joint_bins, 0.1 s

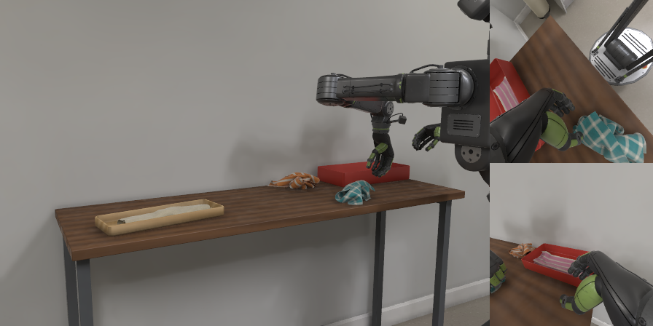R joints 63 77 -83 125 54 -19 71, 435 -172 155, 6 66 -75, 99 8 15, 44, tips 15 17 124, 21 76 125, 4 77 126, -13 78 122, -27 79 110. L joints 90 33 -103 113 82 -76 -10, 381 123 94, 4 58 -81, -1 81 58, 45, tips 15 -17 125, 21 -76 125, 4 -77 125, -12 -77 122, -27 -79 109. Torso joints 404. Base. Camera -851 1285 376, 88 -45 -16, -46 -89 0

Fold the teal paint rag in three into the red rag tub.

128 131 125 128 134 136 124 118 128 128 128 128 128 128 128 128 128 128 128 128 128 128 128 128 126 126 131 128 126 125 120 128 128 128 128 128 128 128 128 128 128 128 128 128 128 128 128 128 128 128
